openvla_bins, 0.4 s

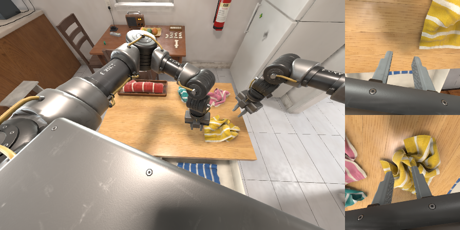R 364 -15 644, -7 52 85, 43 78 -44, 33. L 129 68 614, 14 57 81, 97 9 -23, 36. Base. Camera 1520, 0 -54 -84

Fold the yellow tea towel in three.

108 115 152 125 130 127 65 145 141 139 130 118 124 76 128 128 128
